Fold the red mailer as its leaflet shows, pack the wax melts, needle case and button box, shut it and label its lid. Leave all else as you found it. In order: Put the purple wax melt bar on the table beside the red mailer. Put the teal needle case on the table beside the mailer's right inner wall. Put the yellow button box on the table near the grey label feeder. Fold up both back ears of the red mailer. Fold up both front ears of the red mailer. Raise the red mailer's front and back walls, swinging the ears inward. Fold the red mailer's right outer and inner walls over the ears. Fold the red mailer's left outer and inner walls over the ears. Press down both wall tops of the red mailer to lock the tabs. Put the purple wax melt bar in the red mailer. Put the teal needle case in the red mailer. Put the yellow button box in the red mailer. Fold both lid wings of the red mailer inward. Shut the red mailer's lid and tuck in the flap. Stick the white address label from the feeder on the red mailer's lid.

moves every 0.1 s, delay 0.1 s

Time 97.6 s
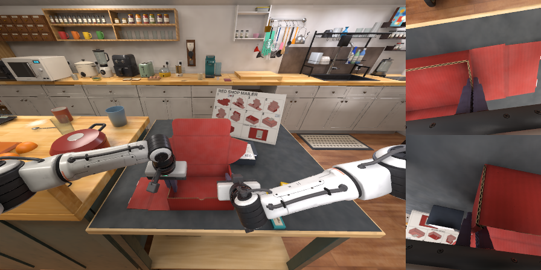C534 R531618346502557582400504499009e598548291 L473626335500598518400500501002e405556291 E500534

R512505503498504493500 L507504498
R508505502
hold
R507505503498504494500 L502504498499500500528
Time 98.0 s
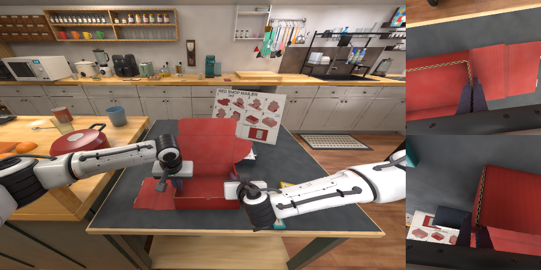C534 R534618347501557582400504499010e602548289 L476626335500598518400500501002e408557292 E500534

R505505505498503499500
R502504507498502504500
R502504506
R501504503 L501498500
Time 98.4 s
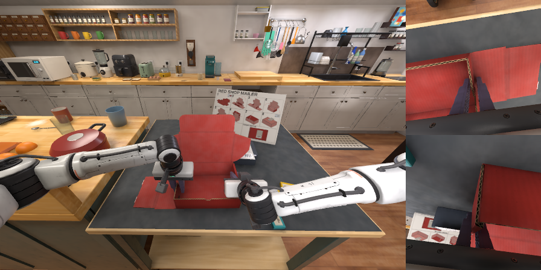C534 R534618348500558582400500500009e603548288 L477627334500598517400500501028e408557292 E500534

L500476497
R501504501498500500500 L499455493500499500470e495478502
L493451491e491474500
L483459492e485479495
